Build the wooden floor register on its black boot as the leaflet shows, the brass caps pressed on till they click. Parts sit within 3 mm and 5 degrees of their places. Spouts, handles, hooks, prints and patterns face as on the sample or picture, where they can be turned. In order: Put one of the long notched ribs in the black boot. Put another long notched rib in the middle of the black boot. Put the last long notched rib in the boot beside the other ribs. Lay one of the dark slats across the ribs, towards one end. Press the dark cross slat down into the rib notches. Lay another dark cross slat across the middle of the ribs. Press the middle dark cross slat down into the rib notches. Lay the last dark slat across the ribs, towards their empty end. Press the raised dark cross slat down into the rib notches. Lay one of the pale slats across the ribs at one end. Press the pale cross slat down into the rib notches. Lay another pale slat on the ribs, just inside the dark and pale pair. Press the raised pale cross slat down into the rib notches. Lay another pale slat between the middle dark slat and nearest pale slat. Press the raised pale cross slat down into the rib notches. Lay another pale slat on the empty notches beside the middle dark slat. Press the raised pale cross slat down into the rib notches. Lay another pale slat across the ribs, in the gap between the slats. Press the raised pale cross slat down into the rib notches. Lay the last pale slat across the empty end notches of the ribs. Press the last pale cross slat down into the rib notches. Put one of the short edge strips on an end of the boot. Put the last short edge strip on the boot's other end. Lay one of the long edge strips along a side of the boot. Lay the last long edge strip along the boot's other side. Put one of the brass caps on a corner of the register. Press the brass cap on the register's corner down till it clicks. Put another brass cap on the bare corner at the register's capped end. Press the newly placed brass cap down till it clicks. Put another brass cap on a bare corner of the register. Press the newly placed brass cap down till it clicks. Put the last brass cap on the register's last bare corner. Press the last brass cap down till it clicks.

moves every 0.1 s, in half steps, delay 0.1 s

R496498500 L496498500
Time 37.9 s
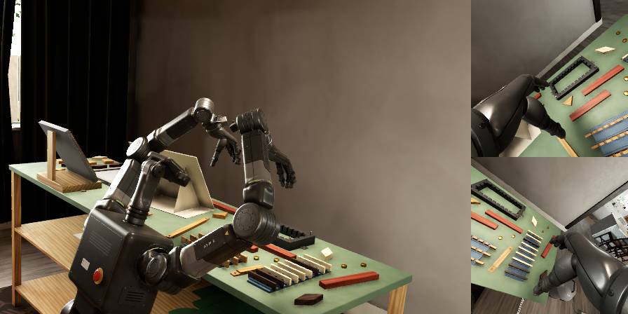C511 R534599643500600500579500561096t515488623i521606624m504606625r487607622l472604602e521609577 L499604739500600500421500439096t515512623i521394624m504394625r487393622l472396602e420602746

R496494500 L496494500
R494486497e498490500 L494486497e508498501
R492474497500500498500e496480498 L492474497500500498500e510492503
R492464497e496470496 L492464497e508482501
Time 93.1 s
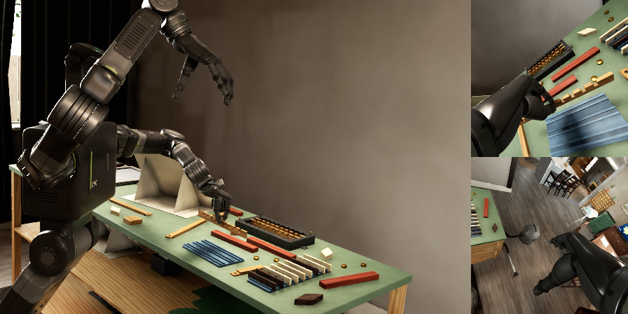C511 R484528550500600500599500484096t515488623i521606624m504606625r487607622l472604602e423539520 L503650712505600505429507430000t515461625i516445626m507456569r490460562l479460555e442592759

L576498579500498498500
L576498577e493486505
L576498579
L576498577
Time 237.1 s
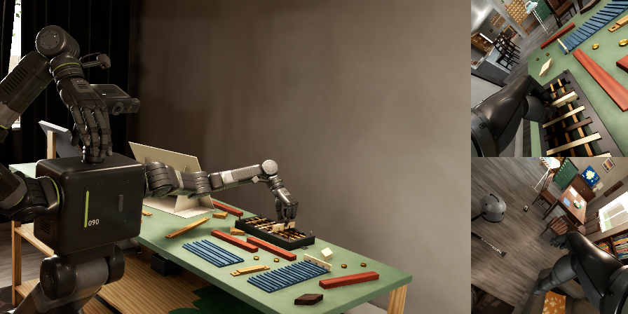C511 R429555520500600500573500432096t515488623i521606624m504606625r487607622l472604602e362566526 L561663753505600494430508571000t515464624i516445626m506456571r490460563l478461557e473630750

L498498498
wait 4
L500498496
hold
L502498496
hold
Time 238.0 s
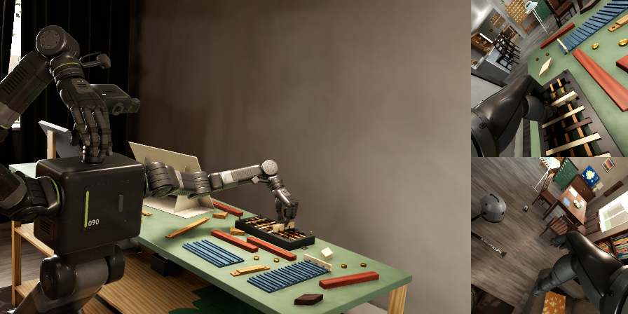C511 R429555520500600500573500432096t515488623i521606624m504606625r487607622l472604602e362566526 L561663753505600494430508571000t515464625i516445626m506456570r490459562l478461557e473630750

L500498496
hold
hold
L500498498502500500500
L500498498504500500500
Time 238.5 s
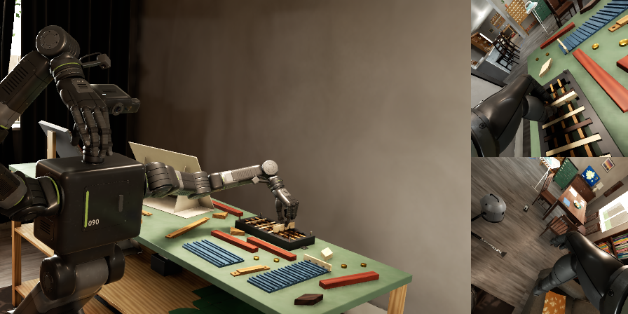C511 R429555520500600500573500432096t515488623i521606624m504606625r487607622l472604602e362566526 L561663752505600495430507571000t515464625i516445626m506456570r490459562l478461557e473630750

L500498498506500501500e502504498
hold
L500498498504500500500
L502498498504500500500
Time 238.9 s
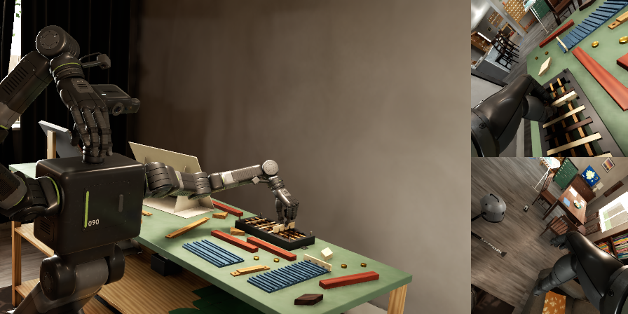C511 R429555520500600500573500432096t515488623i521606624m504606625r487607622l472604602e362567526 L561663753505600498430505571000t515464625i516445626m506456570r490459562l478461557e473631750

L502498496504500500500
L502498496504500498500
L500498496504500498500
L500500498
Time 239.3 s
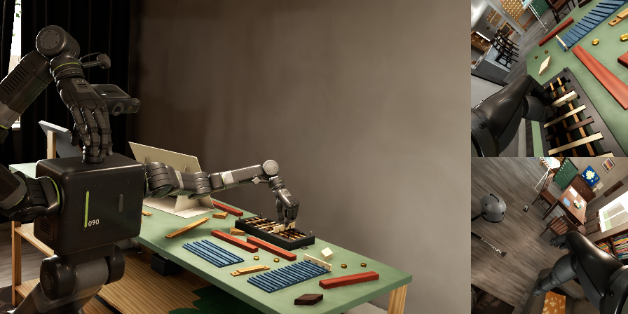C511 R429555520500600500573500432096t515488623i521606624m504606625r487607622l472604602e362567526 L562663753505600501430503571000t515464625i516445626m506456570r490459562l478461557e473631750

L500502498502500500500
L500504498
L500504498
L498504498
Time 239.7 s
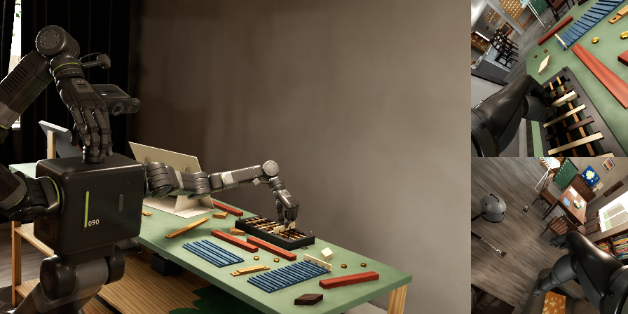C511 R429555520500600500573500432096t515488623i521606624m504606625r487607622l472604602e362567526 L562665753505600502430503571000t515464625i516445626m506456570r490459562l478461557e473631750

L496502496
L498502496498500504500
L500504498495500507500
L504504498493500507500
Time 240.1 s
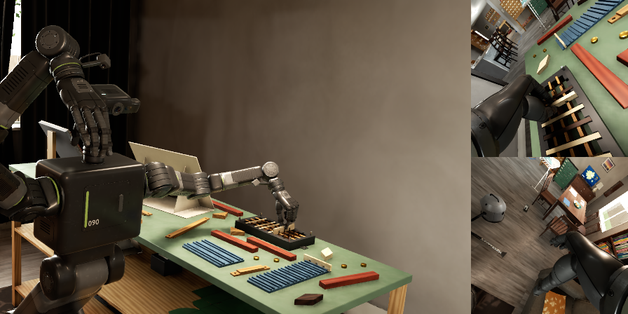C511 R429555520500600500573500432096t515488623i521606624m504606625r487607622l472604602e362567526 L561666753503600500430502571000t515464625i516445626m506456570r490459562l478461557e473631750

L502502498
L500500498
L500502498
L500502498
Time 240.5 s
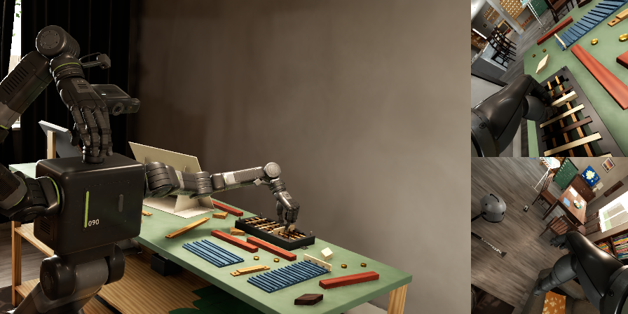C511 R429555520500600500573500432096t515488623i521606624m504606625r487607622l472604602e362567526 L562666753501600498430502571000t516464625i516446626m506456570r490459562l478461557e475630749

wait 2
Lt500497499i500502500
Lt500499500i500501500
Lt500501500i500499500
Lt500502500
Lt500502500i500498500
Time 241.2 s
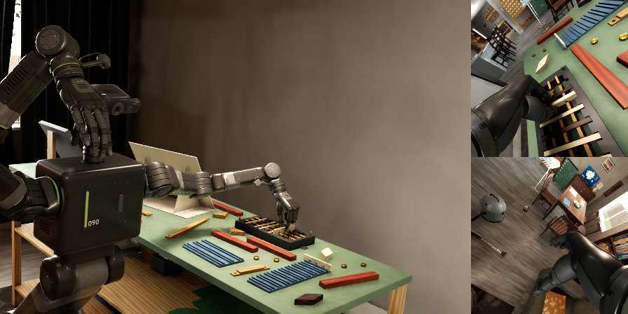C511 R429555520500600500573500432096t515488623i521606624m504606625r487607622l472604602e362567526 L562667753501600498430502571000t515466625i516445626m506456570r490459562l478461557e475630749

Lt500503500i499497500
Lt500505500i499493500m500500501r500500501
Lt500503500i499493500m500500502r500500502l500500501
Lm500500502l500500502
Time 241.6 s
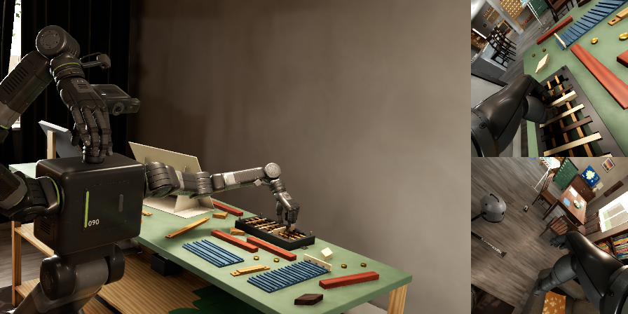C511 R429555520500600500573500432096t515488623i521606624m504606625r487607622l472604602e362567526 L562667753501600498430502571007t515470625i515439626m506456571r490459563l478461557e475630749

Lm500500502r500500502
Ll501500501
Lm500500501r500500501l501500501
Lm500501501
Lr500500501
L500496498
L500482498
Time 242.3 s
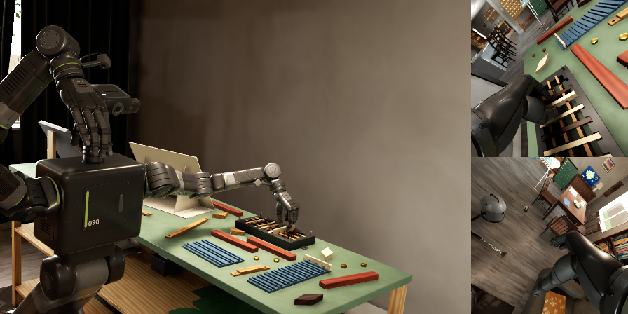C511 R429555520500600500573500432096t515488623i521606624m504606625r487607622l472604602e362567526 L562667753501600498430502571008t515470625i515437626m506457574r490459566l479461560e475630749

L500470498
L501468494498500496500
L503478490495500493500
L505490491493500491500
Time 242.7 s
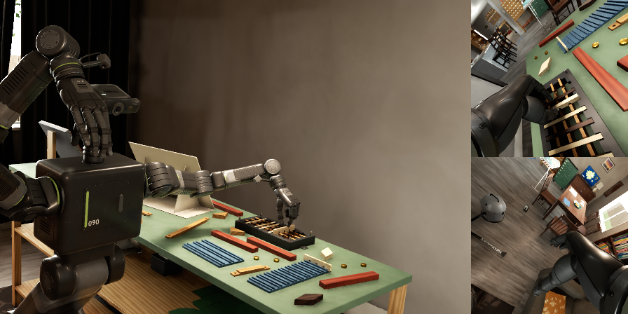C511 R429555520500600500573500432096t515488623i521606624m504606625r487607622l472604602e362567526 L562662752503600497430504571008t515470625i515437626m506457574r490459566l479461560e475629750

L507496491491500491500
L507502489491500491500
L505504489491500491500
L503510492495500493500
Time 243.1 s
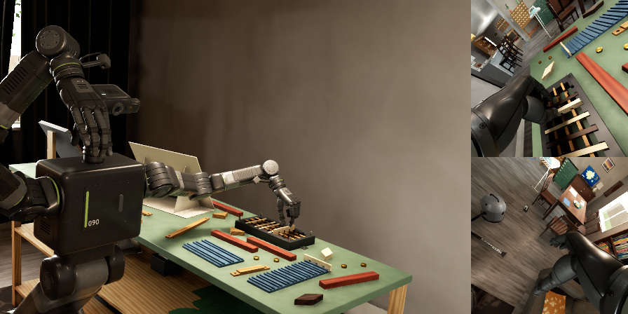C511 R429555520500600500573500432096t515488623i521606624m504606625r487607622l472604602e362567526 L564662750510599490430514570008t515470625i515437626m506457574r490459566l479461560e474632749

L500518496
L500522498
L500524498
L500524498
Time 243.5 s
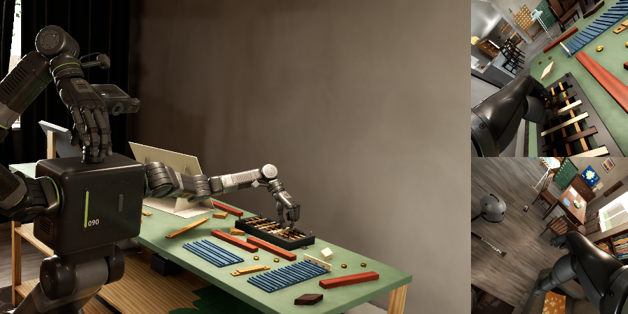C511 R429555520500600500573500432096t515488623i521606624m504606625r487607622l472604602e362567526 L564665750511599489431516570007t516469625i515437626m506457574r490459566l479461560e473633749

L500526498t499501500
L500516498
Lt499501500
Lt500502500
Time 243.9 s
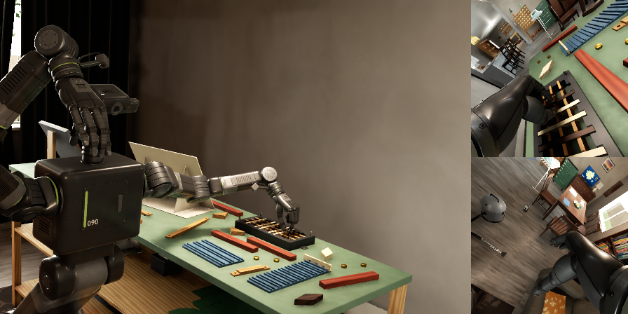C511 R428555520500600500573500432096t515488623i521606624m504606625r487607622l472604602e363566526 L563668750511599489431516570007t514468624i515437626m506457574r490459566l479461560e473634749

hold
L502510500
L500496500t500502501
L500478500
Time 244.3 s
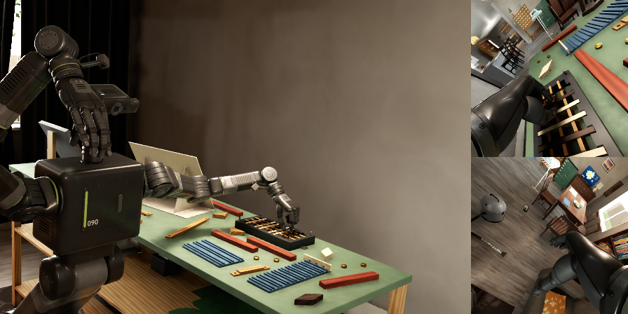C511 R429555520500600500573500432096t515488623i521606624m504606625r487607622l472604602e363567526 L564668750511599490431515570007t515469624i515437626m506457574r490459566l479461560e473634749

L500450498t500503501
L501426492500498500500t501500500
L505428476500486500500t500499500
L511446459500474500500e489502505
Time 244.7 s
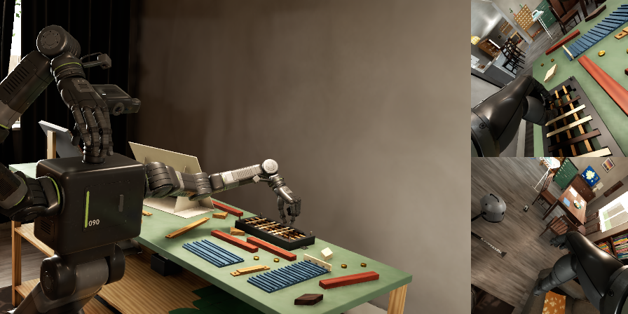C511 R429554520500600500573500432096t515488623i521606624m504606625r487607622l472604602e362567526 L564656749511599490428515568009t515471624i515437626m506457574r490459566l479461560e473631750

L516470447500466502500t500499500e483510504
L518488444500462502500e483510504
L519498442500462502500
L519498442500462502500
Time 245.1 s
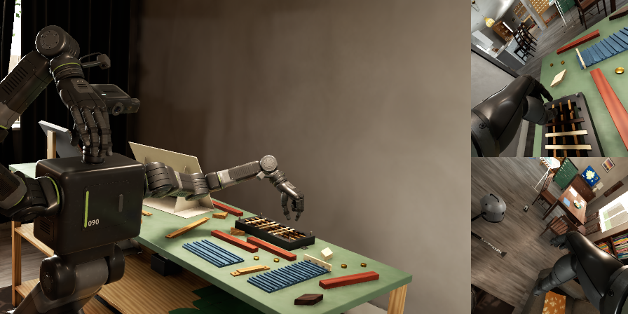C511 R429554520500600500573500432096t515488623i521606624m504606625r487607622l472604602e362566526 L568653738512599493413514548008t515470624i515437626m506457574r490459566l479461560e469632751

L519498440500460502500
L519498440500460502500
L517498440500462502500
L519498442500462502500e525484495
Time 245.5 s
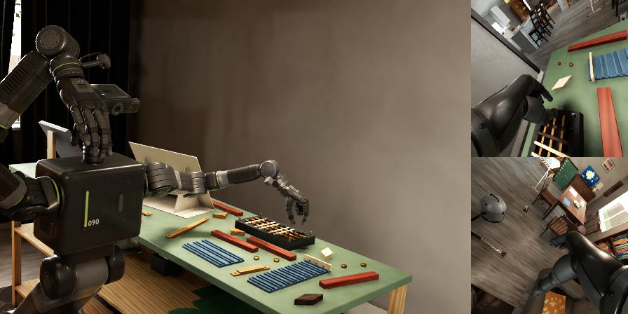C511 R429555520500600500573500432096t515488623i521606624m504606625r487607622l472604602e362566526 L571653727512599496403513523008t515470624i515437626m506457574r490459566l479461560e470629752

L519498442500460502500e531484491
L519496442498460502500e538482488
L517498442500460502500
L517498442500462502500
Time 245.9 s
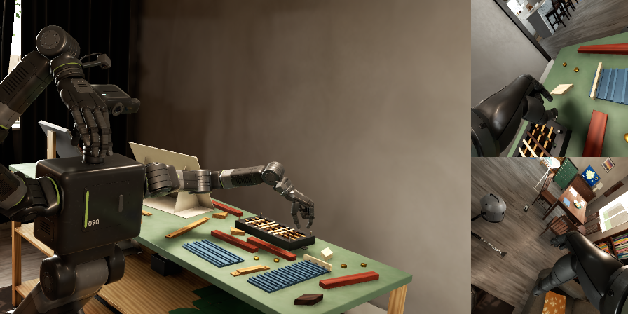C511 R429555520500600500573500432096t515488623i521606624m504606625r487607622l472604602e363567526 L575653717511599498401511499008t515470624i515437626m506457574r490459566l479461560e475627750

L519496442500462502500
L519498442500460502500
L519498442500460504500
L519498442500460502500
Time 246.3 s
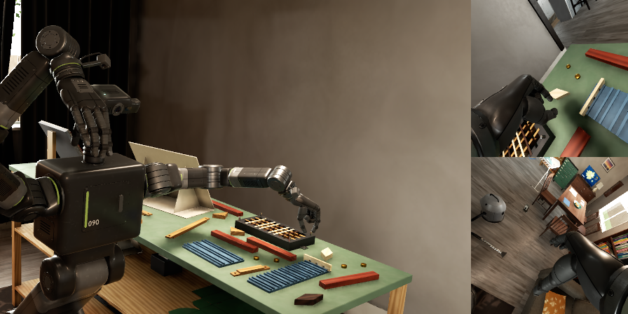C511 R429555520500600500573500432096t515488623i521606624m504606625r487607622l472604602e363566526 L579653705510600502405510472008t515470624i515437626m506457574r490459566l479461560e486620746

L518498444500462502500
L516498443500462502500
L516496443500462502500
L516502445500464502500
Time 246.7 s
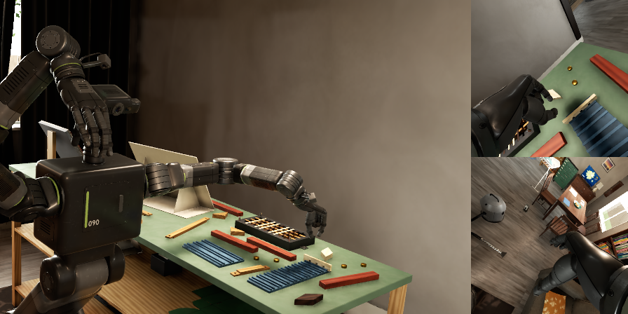C511 R429555520500600500573500432096t515488623i521606624m504606625r487607622l472604602e363566526 L583653693507600504417508444008t515470624i515437626m506457574r490459566l479461560e502609733

L513522455500470502500
L510542469500478502500
L504542484500488500500e519492474
L501528494e509496489
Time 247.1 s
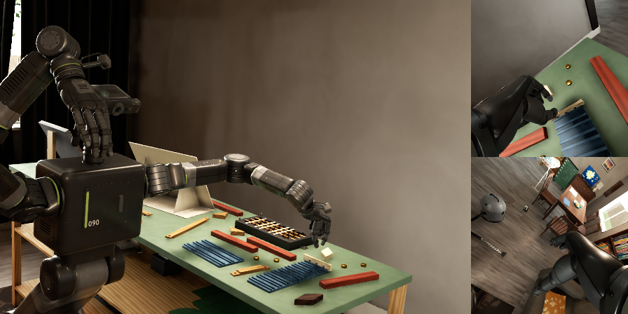C511 R429555519500600500573500432096t515488623i521606624m504606625r487607622l472604602e363566526 L585659686505600505427507432008t515470624i515437626m506457574r490459566l479461560e509605724

L498514498e504498498
L496508500
hold
L498500500
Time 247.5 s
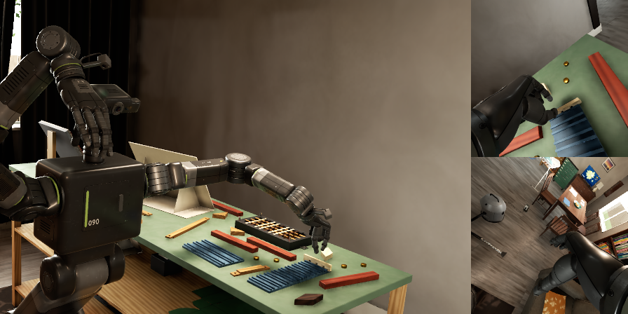C511 R429555520500600500573500432096t515488623i521606624m504606625r487607622l472604602e362566526 L585662686506600505428507431008t515470624i515437626m506457574r490459566l479461560e510605723

hold
hold
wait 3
L496496500
hold
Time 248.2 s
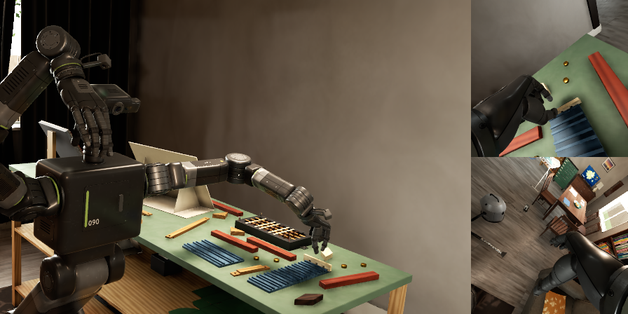C511 R429555520500600500573500432096t515488623i521606624m504606625r487607622l472604602e362566526 L585663686506600505428507431008t515470624i515437626m506457574r490459566l479461560e509605723

hold
L498496500
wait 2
L496510500500498500500
L494522499500496500500
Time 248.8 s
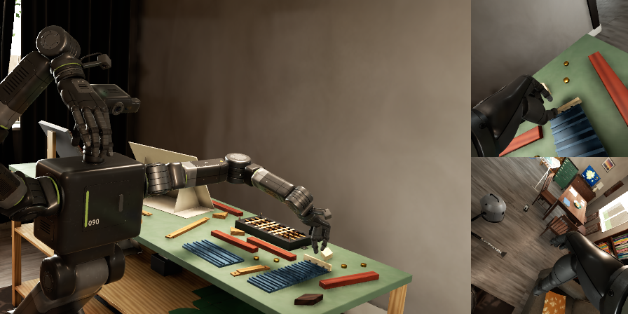C511 R429555520500600500573500432096t515488623i521606624m504606625r487607622l472604602e362566526 L585663686506600505428507431008t515470624i515437626m506457574r490459566l479461560e509605723

L494530499500496500500
L496530500500496500500
L498528500
L498522500
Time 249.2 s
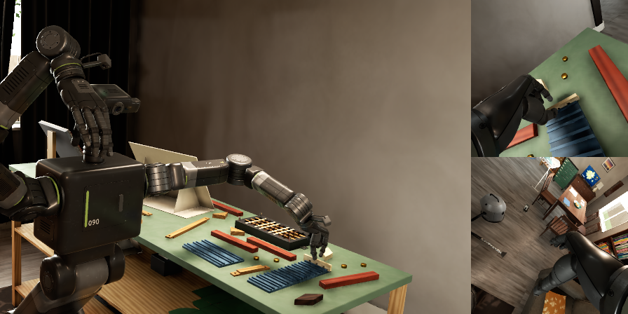C511 R429555520500600500573500432096t515488623i521606624m504606625r487607622l472604602e362566526 L584669686505600505430507429008t515470624i515437626m506457574r490459566l479461560e510606722

L498510500
hold
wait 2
Lt500495500i501506500
L498498500
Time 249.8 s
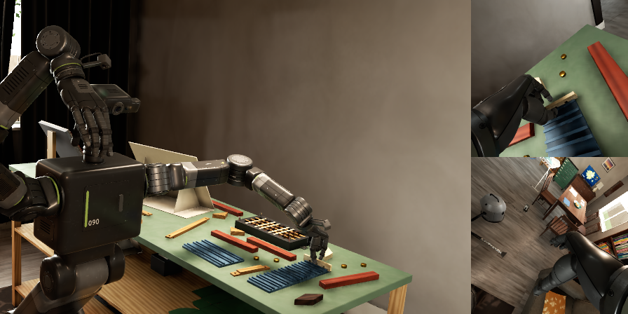C511 R429555520500600500573500432096t515488623i521606624m504606625r487607622l472604602e362566526 L584671686505600505430507429008t515470624i515437626m506457574r490459566l479461560e511606721

Lt500495500i501507500
Lt500495500i501507500
Lt500495500i501506500
Lt500497500i500505499
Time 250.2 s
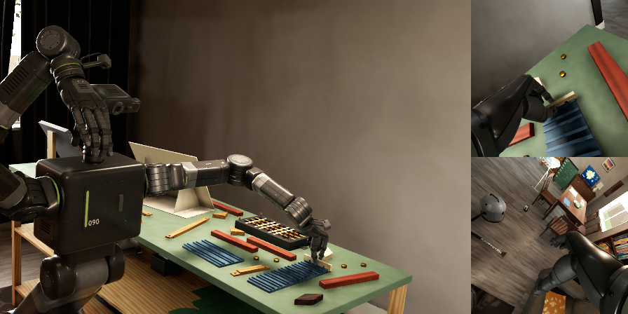C511 R429555520500600500573500432096t515488623i521606624m504606625r487607622l472604602e362566526 L585672686505600505430507429000t515464625i516444626m506457574r490459566l479461560e511606722

Lt500497499i500505498m500500499r500500499l500500499
Lm500500498r500500498l500500498
Lm500500497r500500497
Ll500500498
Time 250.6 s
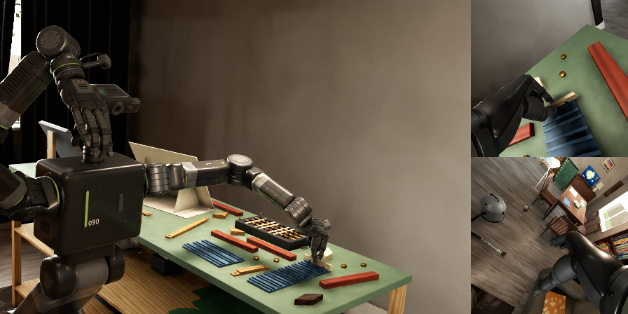C511 R429555520500600500573500432096t515488623i521606624m504606625r487607622l472604602e362566526 L584672686505600505430507429000t515464625i516446626m506457573r490459565l479461559e511606722

hold
hold
L498484500
L498472500
L498460498
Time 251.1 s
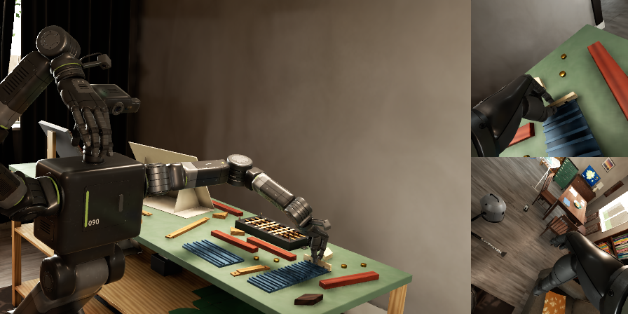C511 R429555520500600500573500432096t515488623i521606624m504606625r487607622l472604602e362566526 L584671686505600505430507429000t515464625i516446626m506457571r490459563l478461557e510606722

L498454498
L498440500
L496428502502504500500
L492426513500514500500
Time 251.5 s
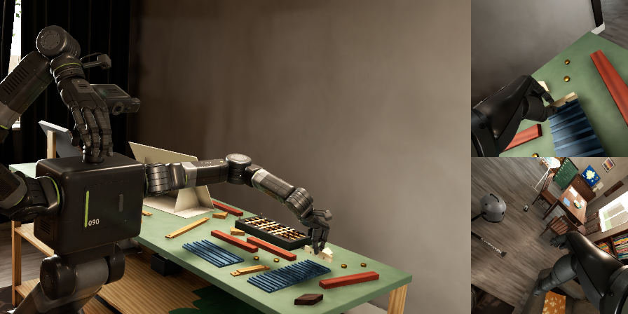C511 R429555520500600500573500432096t515488623i521606624m504606625r487607622l472604602e362566526 L585660686505600505430507429000t515464625i516446626m506457571r490459563l478461557e509605723

L491436529500524500500
L487462543500530500500
L487484547500534498500
L485498547500538498500
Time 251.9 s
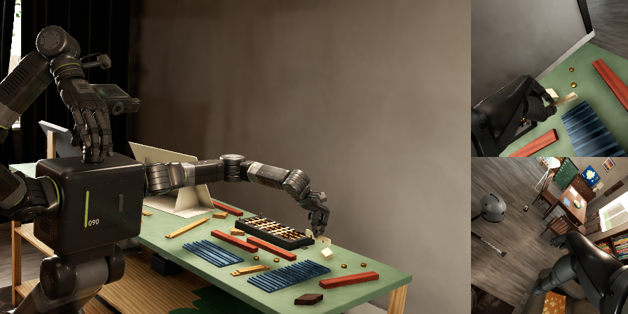C511 R429555520500600500573500432096t515488623i521606624m504606625r487607622l472604602e362566526 L583650692506600504419507442000t515464625i516446626m506457571r490459563l478461557e501609733

L487498545500538500500e446542548
L487496545500538500500e451544539
L487498545500536500500e450546537
L485498545500538500500
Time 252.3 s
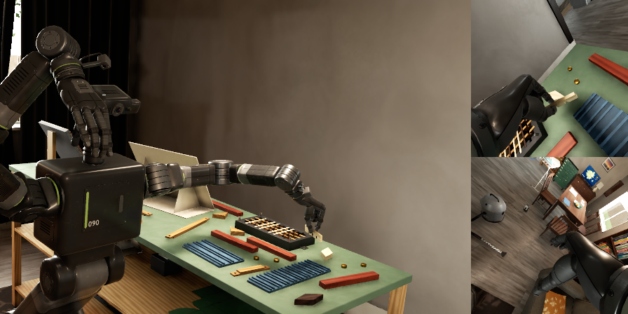C511 R429555520500600500573500432096t515488623i521606624m504606625r487607622l472604602e363566526 L580650702507600502406507466000t515464625i516446626m506457571r490459563l478461557e491617742

L485500545500538500500
L487498547500538500500
L487498545500536500500
L487498545500536500500
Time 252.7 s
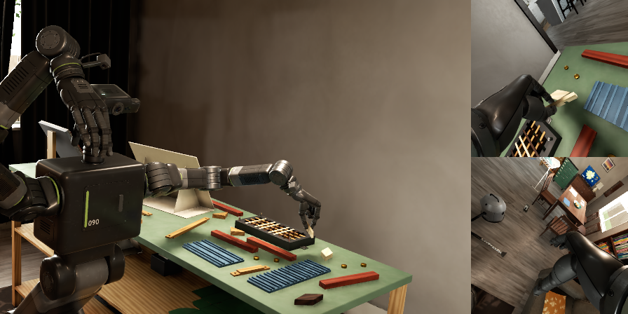C511 R429555520500600500573500432096t515488623i521606624m504606625r487607622l472604602e362566526 L578650711507600500401507492000t515464625i516446626m506457571r490459563l478461557e482623747

L487496547500538500500e471526511
L489496547500538500500e479524506
L487498545502538500500
L487498545502538500500
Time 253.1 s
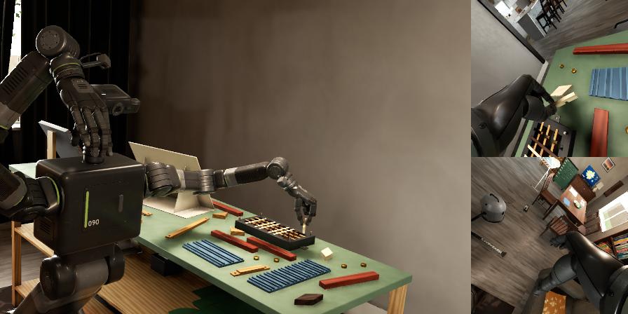C511 R429555520500600500573500432096t515488623i521606624m504606625r487607622l472604602e363567526 L576650720507600498401507515000t515464625i516446626m506457571r490459563l478461557e478627749

L487498545500538500500
L489498547500538500500
L489498545500538500500
L487498545502538500500
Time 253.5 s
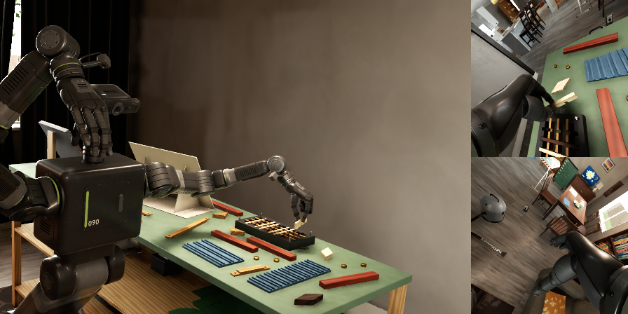C511 R429555520500600500573500432096t515488623i521606624m504606625r487607622l472604602e362566526 L573650731506600496410507543000t515464625i516446626m506457571r490459563l478461557e477628749

L487500543502538500500
L487508541500536498500
L490520537500532500500
L493542527502522500500
